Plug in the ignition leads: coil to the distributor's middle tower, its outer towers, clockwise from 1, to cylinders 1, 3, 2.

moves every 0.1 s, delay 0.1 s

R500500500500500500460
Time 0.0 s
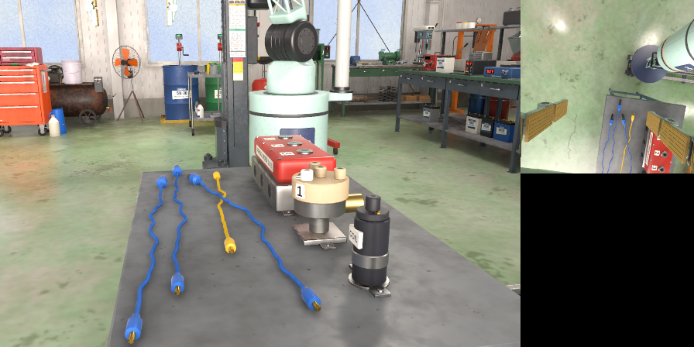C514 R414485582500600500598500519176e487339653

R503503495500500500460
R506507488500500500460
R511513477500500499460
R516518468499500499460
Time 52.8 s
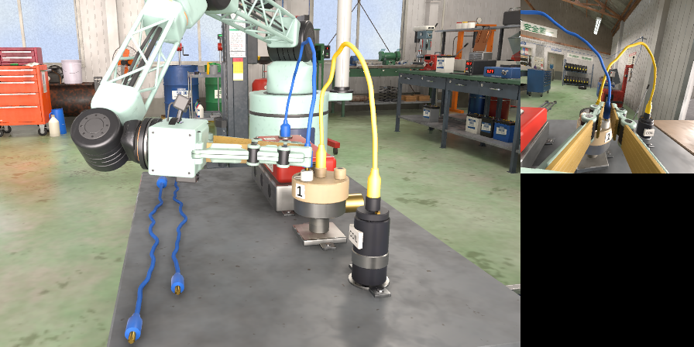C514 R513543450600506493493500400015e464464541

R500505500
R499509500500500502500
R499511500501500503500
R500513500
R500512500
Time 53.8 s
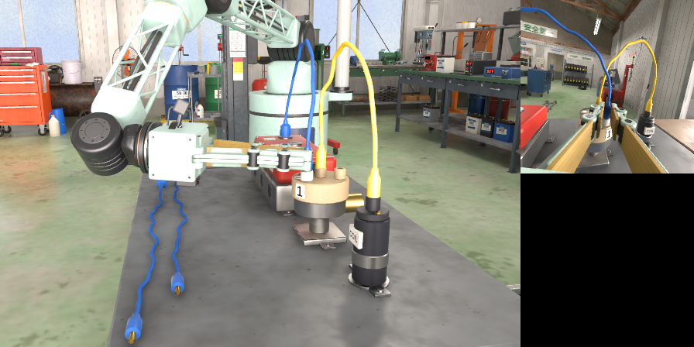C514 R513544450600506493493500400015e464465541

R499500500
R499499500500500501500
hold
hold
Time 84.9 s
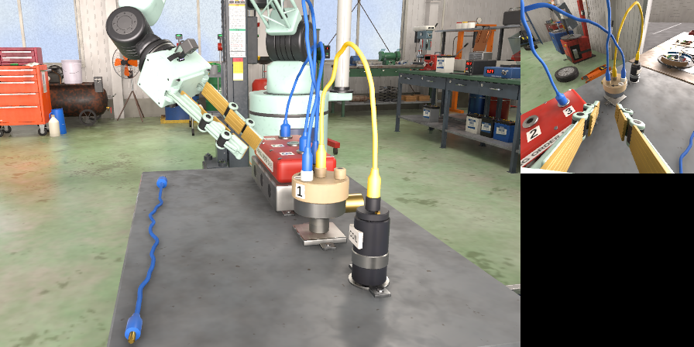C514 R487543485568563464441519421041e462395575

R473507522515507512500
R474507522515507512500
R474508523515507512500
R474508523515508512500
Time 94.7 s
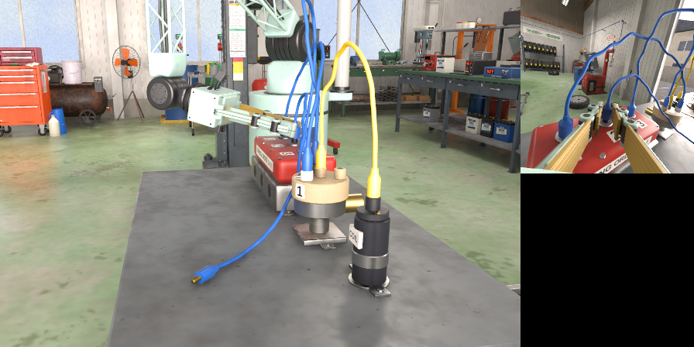C514 R514545529589520459459499409022e445411574

R499517500
R500513500
R500514500
hold
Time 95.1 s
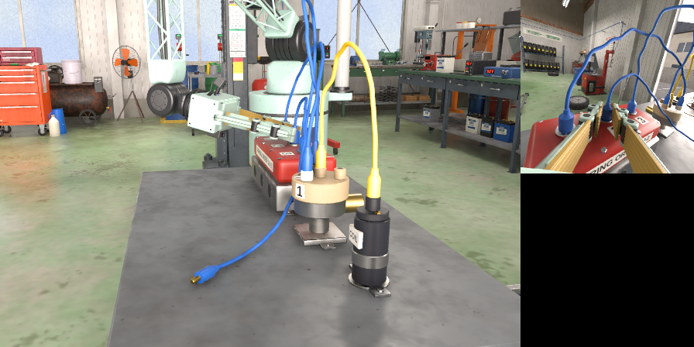C514 R514547529589519459458499409022e444413573

hold
R500508500
R500503500502500504500
R500500500501500503500
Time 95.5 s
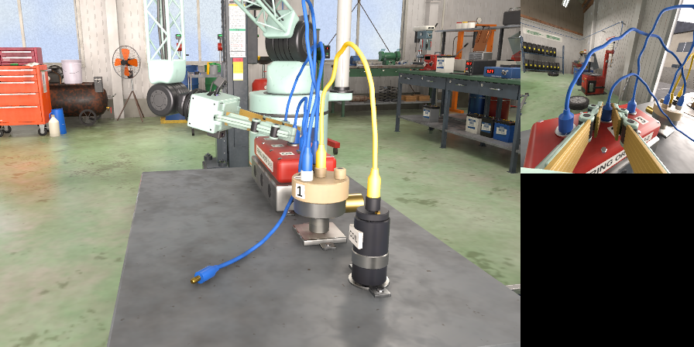C514 R514547529589520459458499409022e445412573

R499499500501500502500
hold
hold
R499499500500500501513
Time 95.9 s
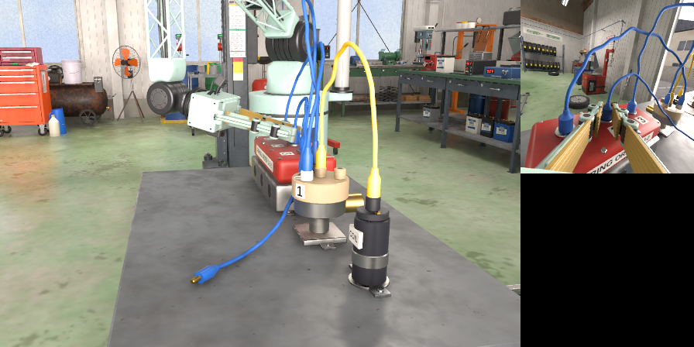C514 R514547529589520459458500409022e445412573

hold
hold
hold
R498500502
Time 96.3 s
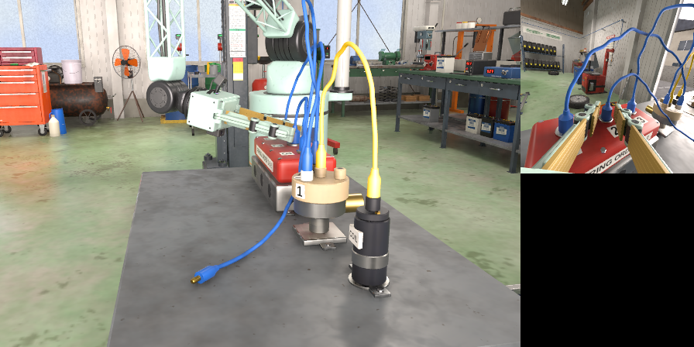C514 R513546529589521459458499409035e445411574

R493498504
R486497506
R481496509
R480496509
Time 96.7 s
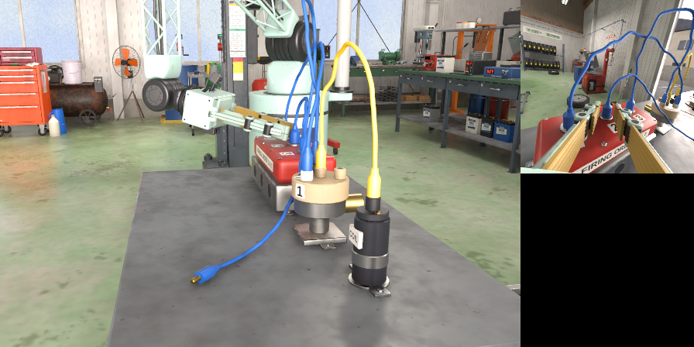C514 R509545531589521459458499409035e443410576

R485497507
R492499503
R498499501
hold
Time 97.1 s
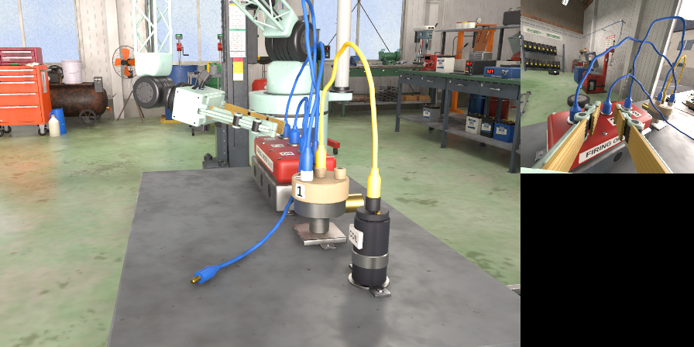C514 R504544534589521459458499409035e438409580

R500500500
hold
R498499497500499501500
R496497491499497503500
R494495483498495507500
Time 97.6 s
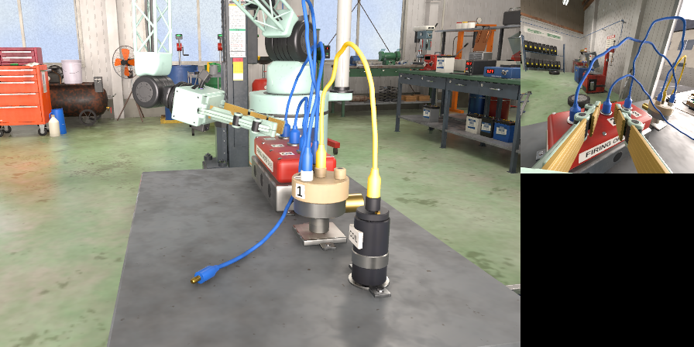C514 R503544534589522460459499409035e438409581

R491494475497493510500
R490494468497491513500
R489498464497491514500
R490499462496491515500
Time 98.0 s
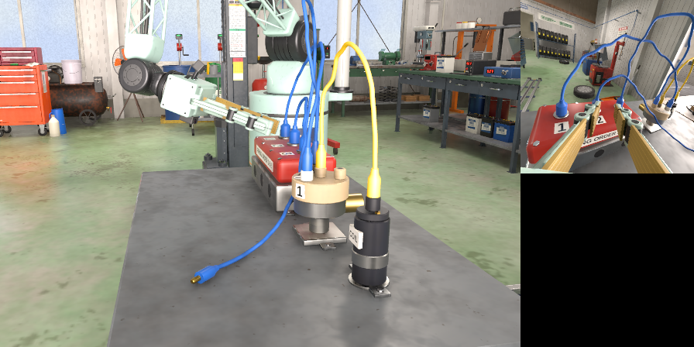C514 R499542523589532469470491405035e446402580

R490502462495491515500
R492504462495491515500
R493506462495492515500
R493507462495492516500
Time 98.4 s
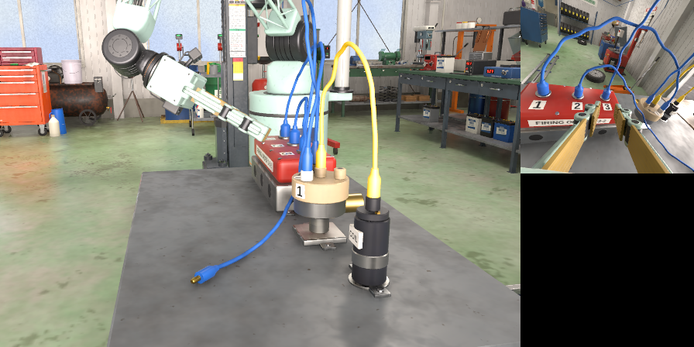C514 R495542507585550481490480402035e456400576

R493508462495492516500
R493508462495492516500
R494509462495492516500
R494509462495492516500
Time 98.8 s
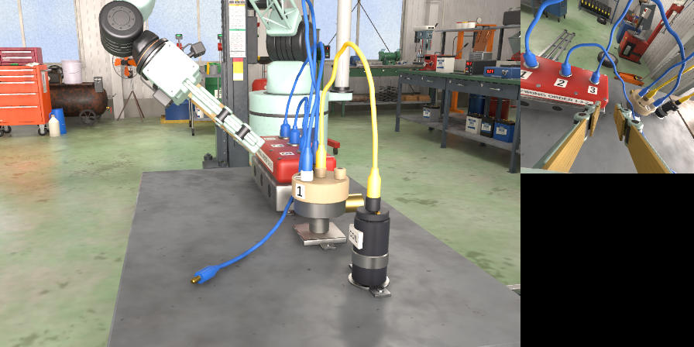C514 R492545490574567490510474404035e465401569

R494509462495492515500
R494509462494492515500
R494510462494491516500
R494510462494491516500
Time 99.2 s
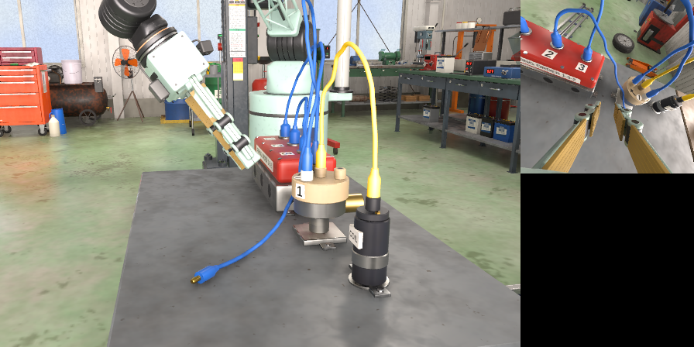C514 R488549471557582496532473409035e476407560

R494510462495492516500
R494510462495491516500
R494511461494491516500
R494511462494491516500
